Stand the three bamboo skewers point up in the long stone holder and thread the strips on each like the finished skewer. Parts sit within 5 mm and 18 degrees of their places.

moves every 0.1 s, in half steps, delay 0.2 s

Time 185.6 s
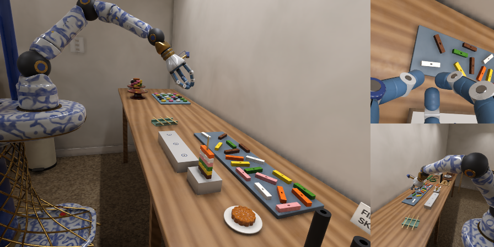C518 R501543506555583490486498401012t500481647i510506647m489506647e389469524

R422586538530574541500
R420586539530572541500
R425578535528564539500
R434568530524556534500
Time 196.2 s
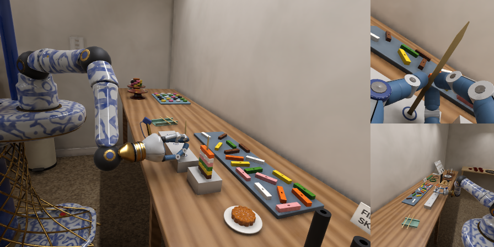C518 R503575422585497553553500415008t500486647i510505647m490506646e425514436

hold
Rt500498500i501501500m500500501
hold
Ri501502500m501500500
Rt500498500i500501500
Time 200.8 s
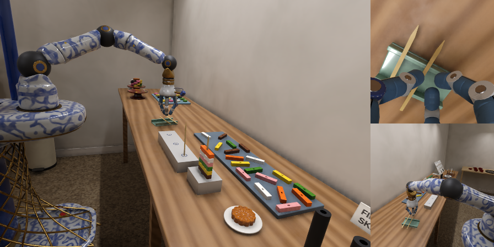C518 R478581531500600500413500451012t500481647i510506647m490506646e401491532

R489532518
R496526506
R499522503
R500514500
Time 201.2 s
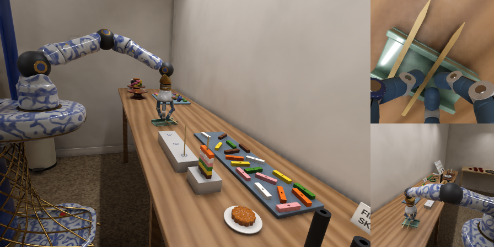C518 R475589536500600500413500450012t500481647i510506647m490506646e400494534

hold
hold
hold
Rt500501501
hold
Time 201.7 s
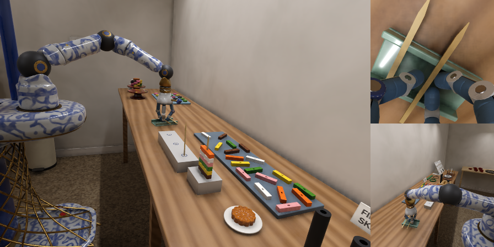C518 R475590536500600500413500450011t500483647i510506647m490506646e400495534

hold
Rt500503499
Rt500503499
Rt500503499
Rt500503500
Rt500502500
Rt500503499
Rt500503498
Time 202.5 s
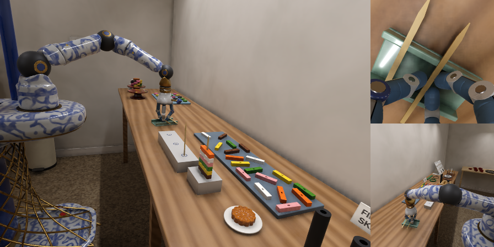C518 R475590536500600500413500450009t500485647i510506647m490506646e400495534

Rt500504498
Rm501499500
Ri501500500
hold
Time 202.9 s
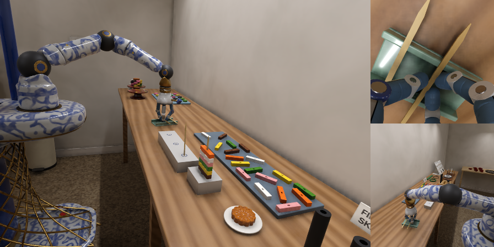C518 R475590536500600500413500450008t500487646i510506647m490506647e400495534

Rt500502500i501499500m500498500
Rt500501500
R500496500i500498499
R500480500
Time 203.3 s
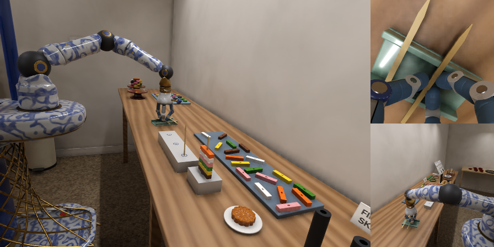C518 R475590536500600500413500450009t500487647i511507647m490506647e400495534

R501460497e493484498
R501432489507492502500e493462485
R503416476519482500500e498436463
R506430449538466500500e522426427
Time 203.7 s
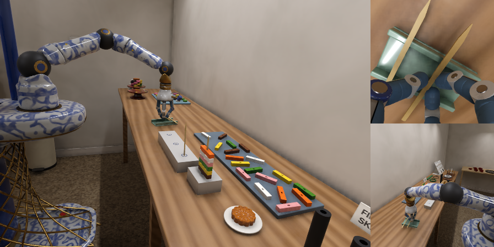C518 R475582535500600502415501448009t500486647i511506646m490506647e399491533

R510454427556452498500e549436393
R514472415563446488500e560450377
R517482410563446475500e560472377
R519486412558454458500
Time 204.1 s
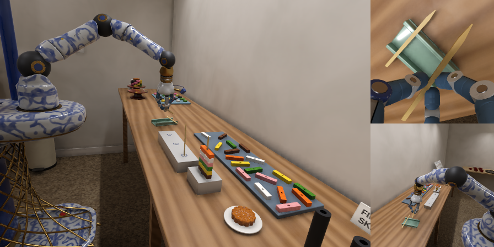C518 R477571522497593537435526429009t500486647i511506646m490506647e407477513

R522490413553464445500
R522490413545474432500
R525490410536482423500e527506403
R524490408523490417500e519510418
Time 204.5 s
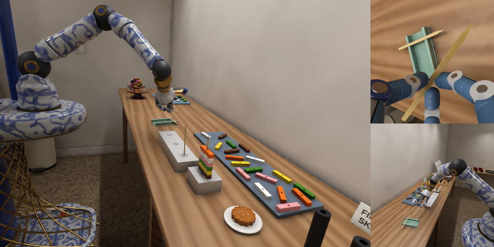C518 R482567504514570570476571434009t500486647i511506646m490506647e416474489

R524492408510500415500e516512427
R522492406499508414500e513512437
R519492405491516415500e513518443
R517492404479522418500e510518454
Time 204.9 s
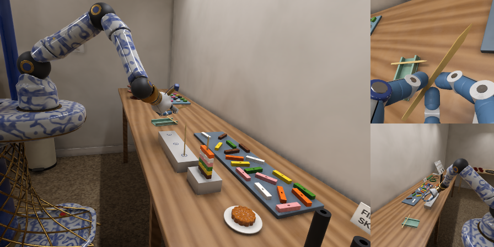C518 R489564482553539575530574440009t500486647i511506646m490506647e419476473

R514492403469528424500e510520465
R509492406458532430500e509520476
R508494409453536435500e513524483
R507494418458536444500e518532484
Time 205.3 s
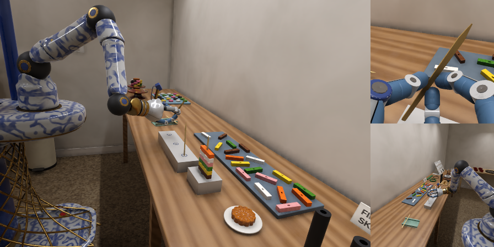C518 R493562463580520557547539421009t500486647i511506646m490506647e421480465

R506500429465532452500
R504512454477522468500e515538474
R503522478489512485500e509530470
R502516493496504493500e503514478
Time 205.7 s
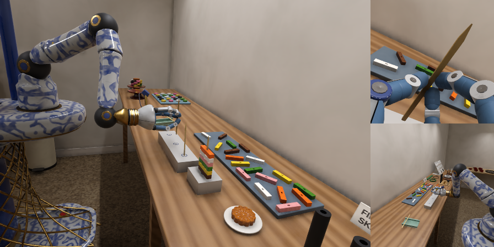C518 R494562447594502535535503406009t500486647i511506646m490506647e425488460

R500506500
hold
hold
R496510499498500507500
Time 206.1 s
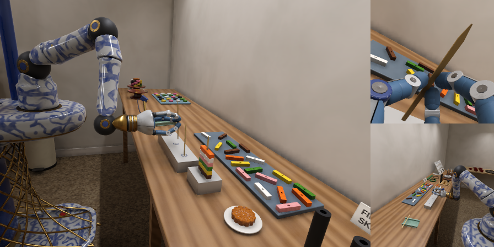C518 R495564446594500533533500406009t500486647i511506646m490506647e425490457

R491522499497500509500
R493520498498498507500
R499512498
hold
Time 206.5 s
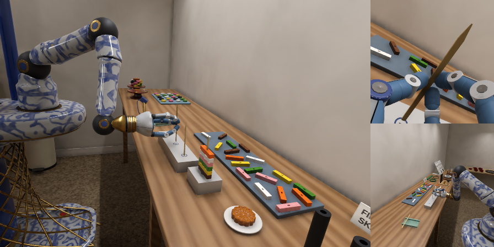C518 R493567446594504533533500406009t500486647i511506646m490506647e425490457

R501502502
hold
hold
hold
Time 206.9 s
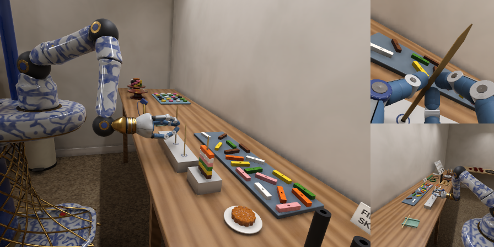C518 R494568446594505534534500406009t500486647i511506646m490506647e426491457

R501502497
hold
R502504499
R502504499
R500506500
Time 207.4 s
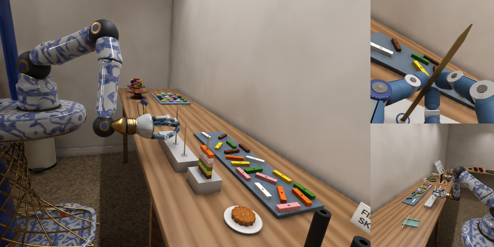C518 R494569446594505534534500406009t500486647i511506646m490506647e426491457

R500506500
hold
hold
hold
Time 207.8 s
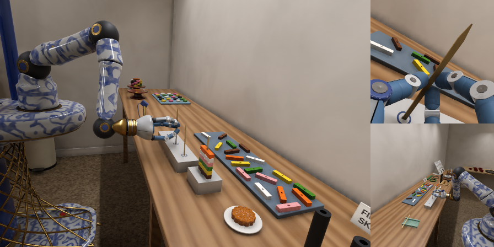C518 R494570446594505534534500406009t500486647i511506646m490506647e426492457

R500508500
R500518500
R500522500
R500520500
R498514501
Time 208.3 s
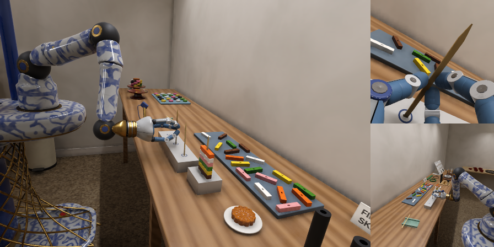C518 R494572446594505534534500406009t500486647i511506646m490506647e427495456

R500504500
hold
hold
Rt500498500i499500501m500500499
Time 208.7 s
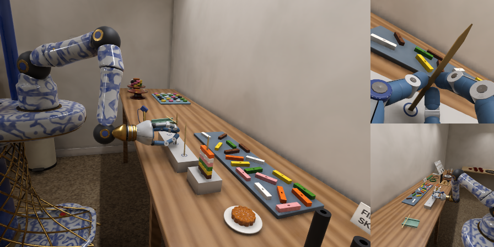C518 R494575446594505534534500406009t500486647i511506646m490506647e428497456

Ri499500500m499501500
hold
Rt500498500
Rm500499500
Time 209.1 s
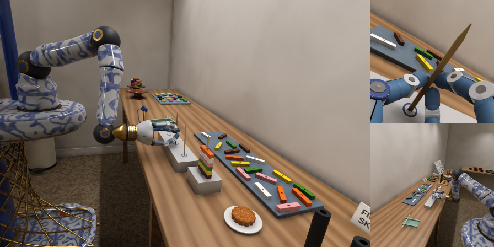C518 R494575446594505534534500406010t500484647i510506647m489506647e428497456

hold
Rt500498500
Rm501500500
hold
hold
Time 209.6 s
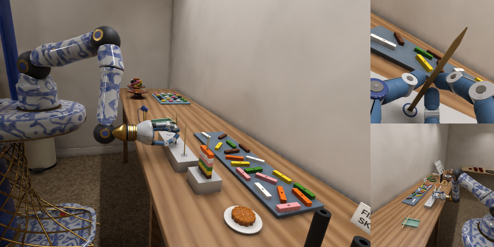C518 R494575446594505534534500406011t500481647i510506646m490506647e428497456

R481490494e492486488
R463478491e482470477
R448462509e477452489
R444450535503498501500
R461454574513488515500
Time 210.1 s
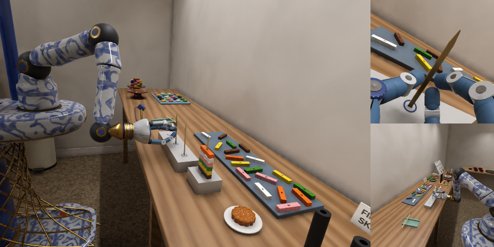C518 R489572445594505533533500406011t500481647i510506646m490506647e425491453

R488468603530476532500
R510486613543466547500
R521502607550462557500
R524510604549462566500
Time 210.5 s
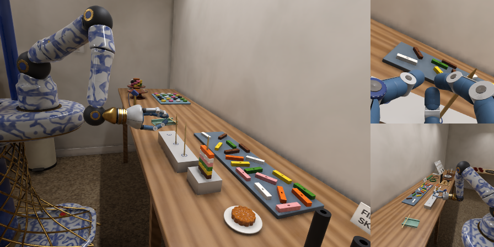C518 R482563462588513545542520411011t500481647i510506646m490506647e419477460

R520510605543464574500
R512510599531472582500e497490541
R504510594521478588500e498492551
R498510591509486590500e498492558
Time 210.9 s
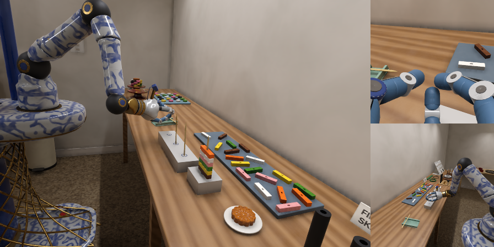C518 R486566485561531573539568438011t500481647i510506646m490506647e417474466

R498510583496494590500e498498564
R496510577481504588500e495500575
R497510573469516586500e495506586
R499510568456526576500
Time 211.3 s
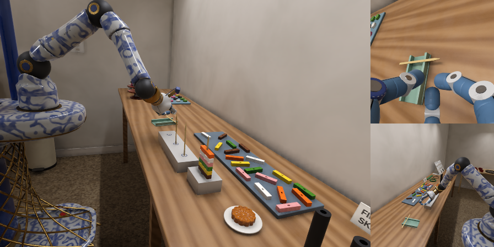C518 R484570506520562576485578440011t500481647i510506646m490506647e417474480

R504512562445534564500
R511512564440546549500
R517514564435554532500
R520512561436554517500
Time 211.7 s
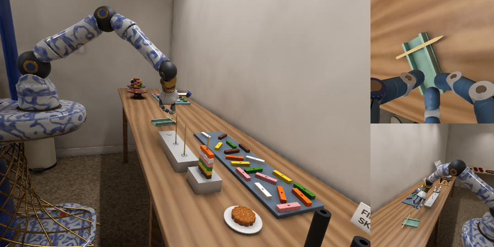C518 R484572518499587550444541428011t500481647i510506646m490506647e415478501

R520512554443548506500e479568602
R515510539458536501500e486566574
R511508526473524501500
R505504509487512500500
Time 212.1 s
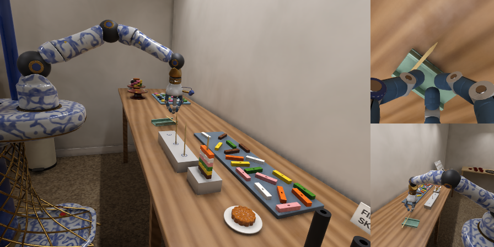C518 R488575529500600509417505444011t500481647i510506646m490506647e410491522

R501502502496504499500
hold
hold
hold
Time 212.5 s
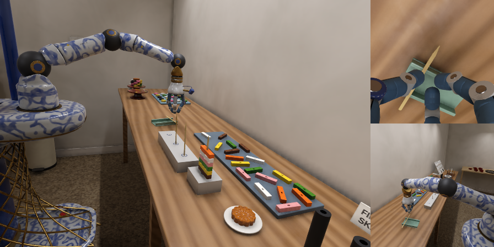C518 R489576531500600500413500451011t500481647i510506646m490506647e410494524

hold
R499498498
hold
hold
hold
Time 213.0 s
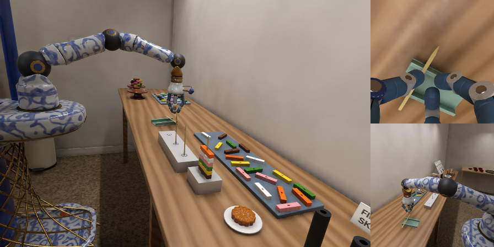C518 R489576531500600500413500451011t500481647i510506646m490506647e410494524

R494512513
R485528526
R479540539
R476544544
R481540532
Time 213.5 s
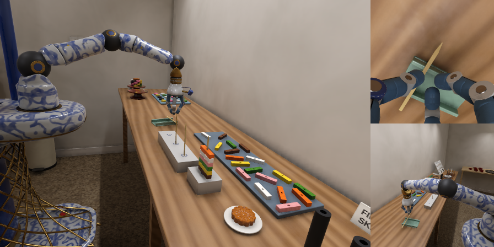C518 R487581536500600500413500451011t500481647i510506646m490506647e409496526

R489532518
R496526506
R499524503
R500514500
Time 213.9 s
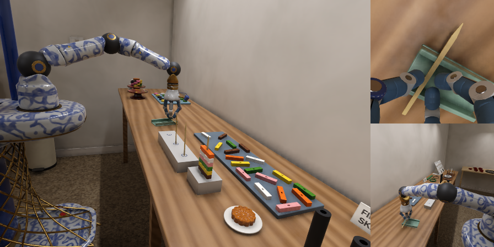C518 R484588541500600500413500451011t500481647i510506646m490506647e408499529

hold
hold
hold
Rt500501500
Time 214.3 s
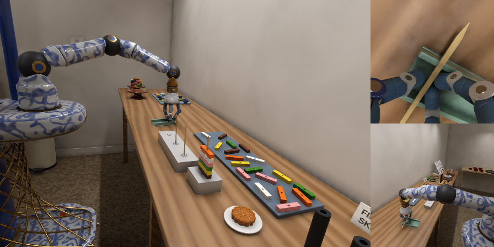C518 R484590541500600500413500451011t500482647i510506646m490506647e408500529

hold
hold
Rt500502500
hold
Rt500502500
Rt500502500
Rt500503499
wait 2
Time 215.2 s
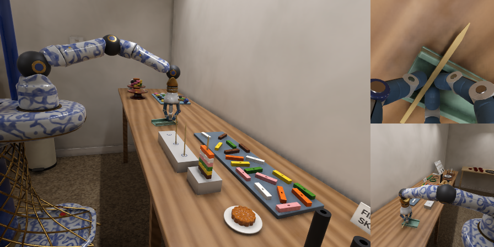C518 R484590541500600500413500451009t500485647i510506646m490506647e408500529

Rt500503500
Rt500502500i501499501m499500500
Ri502499501m499499500
Rm498499500
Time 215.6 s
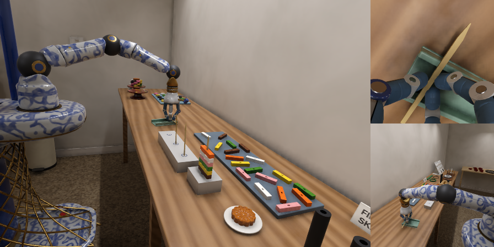C518 R484590541500600500413500451009t500486647i510506647m490506647e408500529

hold
R500498500t500501499
R500482500t500500499m500499499
R499460498m501498499
R503434484497498497500
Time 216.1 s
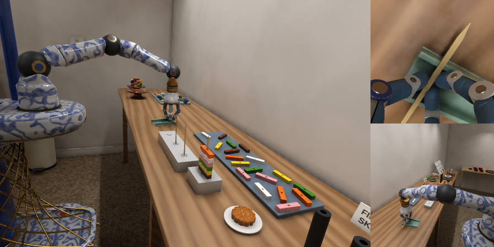C518 R484590541500600500413500451010t500486647i511506647m489506647e408499529

R510416465493494492500
R518428433486490482500
R524456400476486472500e462460513
R528476381470482466500
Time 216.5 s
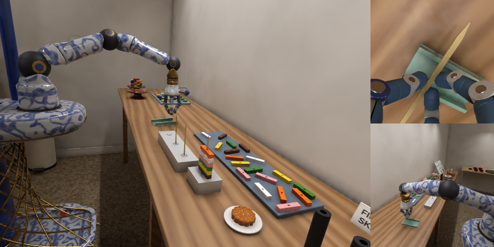C518 R486575535505600497415503448010t500485647i511506647m490505646e404489528

R528486375469478464500
R523488370467468463500
R516488368462456462500
R507488375464446461500
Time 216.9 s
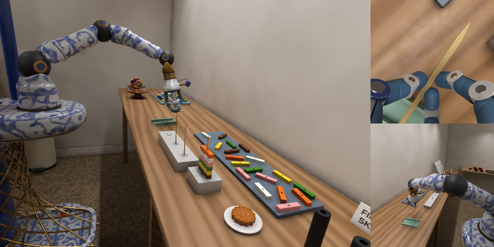C518 R493570510532593480425511434010t500485647i511506647m490505646e396482529

R498492387466442461500
R491492402468442460500e525402327
R487484428475442456500e528434322
R488480451482442453500
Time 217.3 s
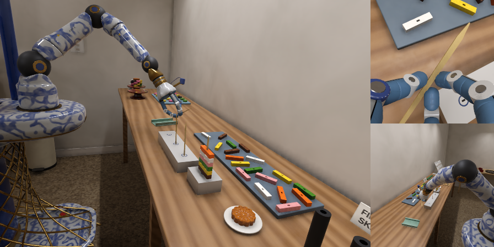C518 R495567483565573478460508409010t500485647i511506647m490505646e398463506

R483484461490440444500
R474490466498440435500
R468494473506446435500
R469498477509456438500
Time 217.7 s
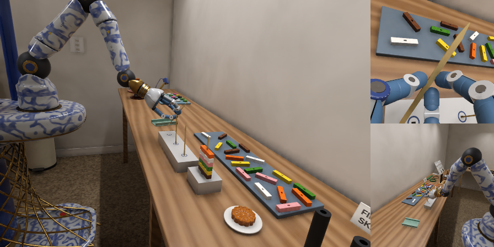C518 R492562473591540504503502400010t500485647i511506647m490505646e408464480

R477512482508470455500
R485526488506484473500e554582472
R494522496
R499512498501498496500
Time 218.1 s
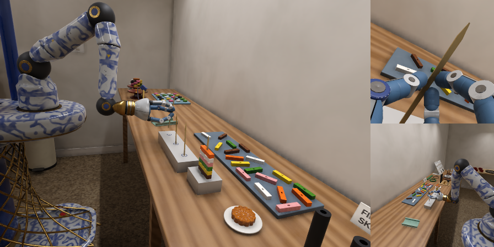C518 R486562470595504531531501405010t500485647i511506647m490505646e423482469

hold
hold
hold
hold
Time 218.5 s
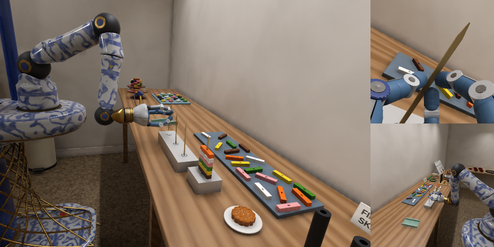C518 R486564470594500533533500406010t500485647i511506647m490505646e424485469

R500510500501500496500
R498520501499500492500
R499518498
R502512499
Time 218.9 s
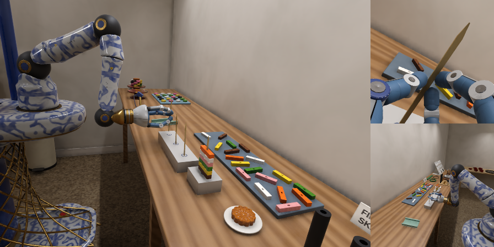C518 R486566470594497533533499406010t500485647i511506647m490505646e426488468

hold
R503502501
hold
R500500500
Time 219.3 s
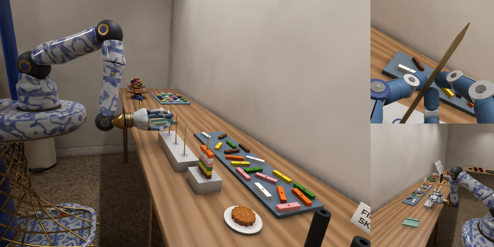C518 R486568470594497533533499406010t500485647i511506647m490505646e427490468

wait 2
R500502500
R500504500
R500504500
R502504499
R500506500
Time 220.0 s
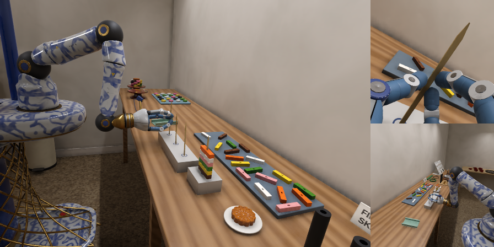C518 R486568470594497533533499406010t500485647i511506647m490505646e427491467

R500506500
R500504500
hold
hold
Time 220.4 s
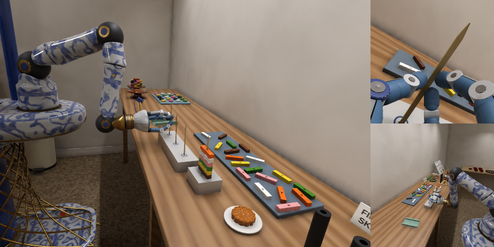C518 R486569470594497533533499406010t500485647i511506647m490505646e428492467

hold
R500508500
R500518500
R500522500
R500520500
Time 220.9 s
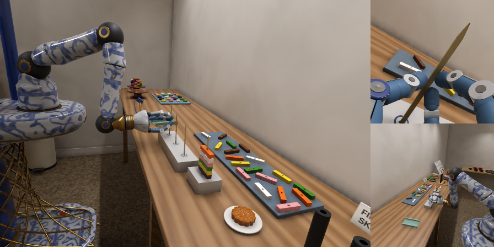C518 R486571470594497533533499406010t500485647i511506647m490505646e428494467

R500512500
hold
hold
hold
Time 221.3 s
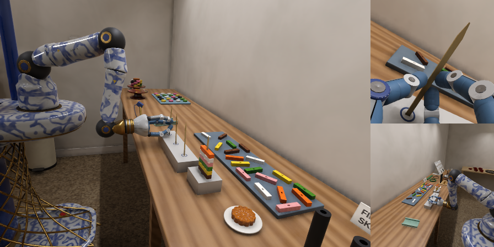C518 R486574470594496533533499406010t500485647i511506647m490505646e429497466

Rt500498499i499501499m501501500
Rm502501500
Rt500498500
Rt500497501m500500501
hold
